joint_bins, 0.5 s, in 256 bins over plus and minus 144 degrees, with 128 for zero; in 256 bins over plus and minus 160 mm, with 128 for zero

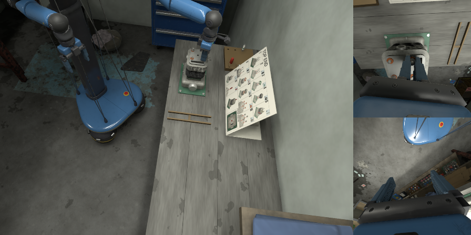R joints 3 -40 143 0 -98 -3, 218 -222 192, 10 0 -99, 0 100 0, 94. L joints 0 45 48 0 -94 -162, 684 213 213, 0 0 -100, 30 -95 0, 13. Torso joints 835. Base. Camera 1029 -616 1046, -25 45 -86, 80 59 8

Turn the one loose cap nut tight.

128 128 128 128 128 128 255 128 128 128 128 128 126 76 128 128 128 128
